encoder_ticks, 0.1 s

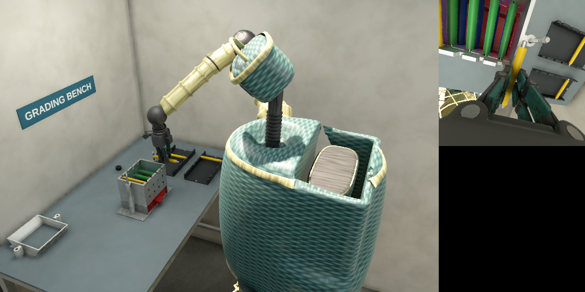R joints 136 43 29 118 105 61 51, 647 -305 209, 1 -13 -99, 5 -99 13, 13. Torso joints 701. Base. Camera -201 869 1084, 38 -78 -50, -90 -43 -1
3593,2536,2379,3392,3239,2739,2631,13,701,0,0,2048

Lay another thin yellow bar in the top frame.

3560,2486,2412,3327,3272,2749,2615,9,701,0,0,2048
